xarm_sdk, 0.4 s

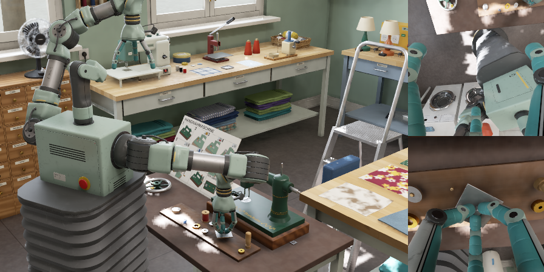R 363 -364 51, -5 -3 -100, -83 -56 5, 7, tips 0 -10 146, 11 5 147, -11 5 146. L 374 26 664, 0 0 -100, 0 -100 0, 142, tips 0 82 147, 71 -41 147, -71 -41 147. Base. Camera -1290 -1135 1150, 83 43 -36, 46 -89 0
right.set_servo_cartesian([362.7, -363.9, 50.8, 176.9, 0.2, -55.9])
right.set_gripper_position(43)
right.move_thumb(0.0, -10.3, 145.8)
right.move_index(11.3, 5.4, 146.7)
right.move_middle(-10.8, 5.1, 146.3)
left.set_servo_cartesian([374.4, 25.8, 663.6, -179.9, 0.1, 0.0])
left.set_gripper_position(850)
left.move_thumb(0.0, 82.0, 146.6)
left.move_index(71.1, -41.0, 146.5)
left.move_middle(-71.1, -41.0, 146.5)
base.move(0.0, 0.0, 0.0)

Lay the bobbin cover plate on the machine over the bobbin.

right.set_servo_cartesian([430.7, -312.3, 101.7, 176.4, -0.2, -45.0])
right.set_gripper_position(0)
right.move_thumb(0.0, -5.6, 143.6)
right.move_index(1.3, 1.4, 141.7)
right.move_middle(-1.5, 1.1, 141.7)
left.set_servo_cartesian([374.2, 26.8, 663.6, -179.9, 0.1, 0.0])
base.move(0.1, -0.2, 0.0)
